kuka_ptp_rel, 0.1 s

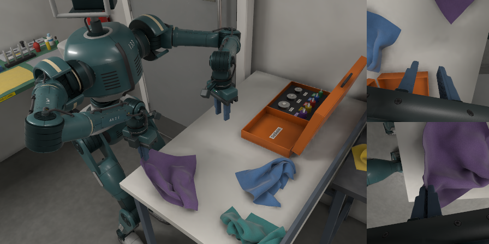R joints 103 35 -117 134 84 -69 -1, 294 -113 105, 1 0 -100, 99 17 1, 3. L joints 83 36 -74 102 86 -103 -41, 453 141 200, 0 1 -100, -96 28 0, 35. Torso joints 378. Base. Camera 968 -587 879, -55 56 -62, 76 64 -9

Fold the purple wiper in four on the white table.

R: PTP_REL {A1 -0.02, A2 0.29, A3 -0.12, A4 0.30, A5 0.16, A6 -0.15, A7 0.88}
R: GRIP(5.0)
L: PTP_REL {A1 -0.20, A2 -0.33, A3 -0.22, A4 -0.10, A5 -0.26, A6 0.24, A7 -0.38}
SET_torso({t1 1.6})
